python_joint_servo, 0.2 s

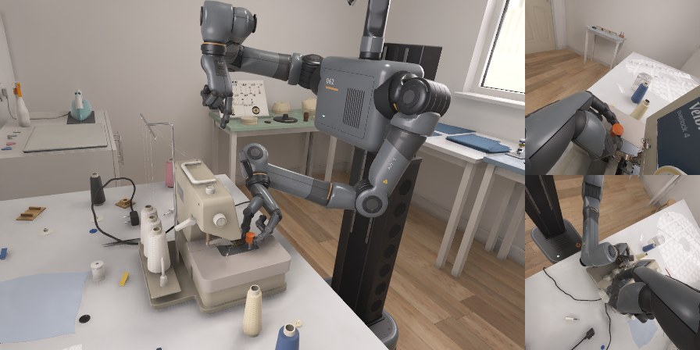R joints 84 52 -53 108 98 -101 -30, 521 -89 1123, 22 -52 -83, -16 82 -55, 0, tips 35 77 95, 30 110 121, 6 40 65, -13 38 60. L joints 10 -4 -35 92 -49 -115 167, 508 164 864, 68 33 -65, 57 -80 19, 6, tips 17 -31 123, 25 -62 125, 6 -45 64, -14 -43 56. Torso joints 643. Base. Camera 849 767 1312, -47 -79 -38, -87 49 6
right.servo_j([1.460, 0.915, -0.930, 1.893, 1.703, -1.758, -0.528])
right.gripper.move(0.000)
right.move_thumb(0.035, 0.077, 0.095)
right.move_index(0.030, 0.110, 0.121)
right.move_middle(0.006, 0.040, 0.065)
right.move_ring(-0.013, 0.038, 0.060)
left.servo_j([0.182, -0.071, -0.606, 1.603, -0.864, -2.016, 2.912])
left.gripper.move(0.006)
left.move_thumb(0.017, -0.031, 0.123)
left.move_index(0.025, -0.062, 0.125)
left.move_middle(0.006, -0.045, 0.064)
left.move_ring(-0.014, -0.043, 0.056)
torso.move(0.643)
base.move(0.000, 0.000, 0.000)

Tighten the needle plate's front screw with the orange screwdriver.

right.move_thumb(0.035, 0.077, 0.094)
right.move_index(0.029, 0.110, 0.121)
left.servo_j([0.182, -0.071, -0.605, 1.602, -0.863, -2.014, 2.912])
left.gripper.move(0.000)
left.move_thumb(0.020, -0.043, 0.120)
left.move_index(0.024, -0.051, 0.121)
